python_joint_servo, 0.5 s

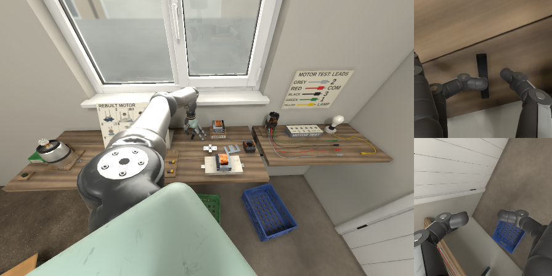R joints 96 83 -110 126 -58 -44 -51, 514 -451 152, 58 -29 -76, -79 0 -61, 38, tips 0 -29 129, 23 103 129, 0 27 131, -23 103 129. L joints 76 61 -99 35 -72 12 6, 473 701 31, -2 2 -100, -50 87 3, 19, tips 0 35 145, 23 -93 137, 0 -2 120, -23 -93 137. Torso joints 735. Base. Head 52 43. Camera 105 66 686, 45 57 -69, 78 -62 0
right.servo_j([1.670, 1.443, -1.922, 2.193, -1.011, -0.776, -0.895])
right.gripper.move(0.038)
right.move_thumb(0.000, -0.029, 0.129)
right.move_index(0.023, 0.103, 0.129)
right.move_middle(0.000, 0.027, 0.131)
right.move_ring(-0.023, 0.103, 0.129)
left.servo_j([1.330, 1.067, -1.730, 0.606, -1.259, 0.205, 0.106])
left.gripper.move(0.019)
left.move_thumb(0.000, 0.035, 0.145)
left.move_index(0.023, -0.093, 0.137)
left.move_middle(0.000, -0.002, 0.120)
left.move_ring(-0.023, -0.093, 0.137)
torso.move(0.735)
base.move(0.000, 0.000, 0.000)
head.move(0.901, 0.757)

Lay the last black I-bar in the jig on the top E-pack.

right.servo_j([1.672, 1.444, -1.921, 2.195, -1.016, -0.774, -0.893])
right.move_thumb(0.000, -0.028, 0.129)
right.move_index(0.023, 0.102, 0.129)
left.servo_j([1.299, 1.008, -1.748, 0.484, -1.245, 0.283, 0.226])
left.gripper.move(0.059)
left.move_thumb(0.000, 0.056, 0.145)
left.move_index(0.023, -0.103, 0.129)
left.move_middle(0.000, -0.021, 0.131)
left.move_ring(-0.023, -0.103, 0.129)
torso.move(0.734)
